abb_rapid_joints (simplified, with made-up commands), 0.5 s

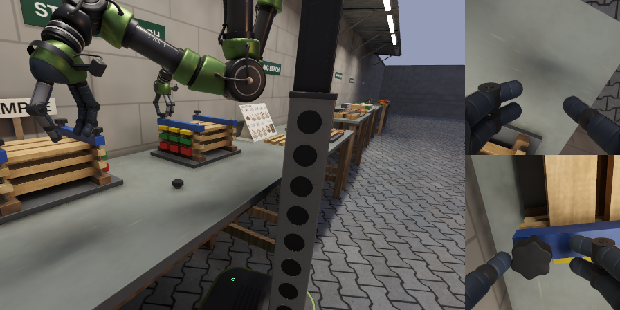R joints -5 6 101 -15 -70 -158, 565 -203 210, 0 0 -100, -96 29 0, 53, tips 0 -38 146, 12 33 146, -12 33 147. L joints 40 -11 128 -32 -91 -133, 296 476 259, 0 0 -100, -9 100 0, 37, tips 0 28 145, 12 -26 146, -12 -27 147. Torso joints 816. Base. Camera -140 798 354, 31 -91 -28, -94 -34 4
T_ROB_R: MoveAbsJ [-5.4,6.2,101.0,-15.0,-70.0,-157.6], v10, fine, tool0;
T_ROB_R: g_MoveTo 53.2;
T_ROB_R: Set_thumb [0.0,-37.7,145.8];
T_ROB_R: Set_index [11.5,32.6,146.2];
T_ROB_R: Set_middle [-11.5,32.6,146.6];
T_ROB_L: MoveAbsJ [40.1,-11.2,127.8,-31.7,-90.8,-133.0], v10, fine, tool0;
T_ROB_L: g_MoveTo 37.3;
T_ROB_L: Set_thumb [0.0,27.9,144.9];
T_ROB_L: Set_index [11.5,-26.4,146.4];
T_ROB_L: Set_middle [-11.5,-26.6,146.5];
Set_torso [816.1];
Set_base [0.0,0.0,0.0];

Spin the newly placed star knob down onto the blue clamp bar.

T_ROB_R: MoveAbsJ [-5.2,6.3,100.9,-15.1,-70.0,-157.7], v10, fine, tool0;
T_ROB_R: g_MoveTo 50.7;
T_ROB_R: Set_thumb [0.0,-34.8,145.8];
T_ROB_R: Set_index [11.5,32.7,146.1];
T_ROB_R: Set_middle [-11.5,32.8,146.5];
T_ROB_L: MoveAbsJ [40.1,-11.1,127.7,-31.7,-90.8,-133.0], v10, fine, tool0;
T_ROB_L: g_MoveTo 37.5;
T_ROB_L: Set_thumb [0.0,28.0,144.9];
T_ROB_L: Set_index [11.5,-25.9,146.4];
T_ROB_L: Set_middle [-11.5,-26.1,146.4];
Set_base [-0.1,-0.3,0.0];
